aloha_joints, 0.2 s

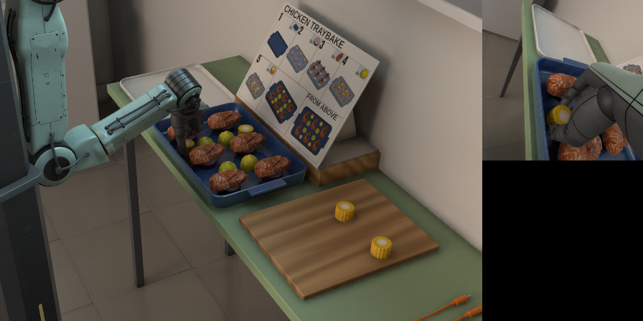R joints 15 -11 119 27 -83 -46, 455 10 894, 0 0 -100, 82 57 0, 21, tips 19 29 149, 20 84 150, 8 54 76, -14 51 68. Torso joints 745. Base. Camera -662 -1079 1900, 64 52 -56, 64 -77 2
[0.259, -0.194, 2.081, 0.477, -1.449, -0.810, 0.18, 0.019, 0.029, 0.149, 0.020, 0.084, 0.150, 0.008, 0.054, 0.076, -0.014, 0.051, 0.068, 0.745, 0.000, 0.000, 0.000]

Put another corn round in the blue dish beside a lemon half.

[0.259, -0.201, 2.072, 0.477, -1.431, -0.820, 0.05, 0.021, 0.039, 0.147, 0.022, 0.075, 0.148, 0.008, 0.054, 0.076, -0.014, 0.051, 0.068, 0.745, 0.000, 0.000, -0.001]
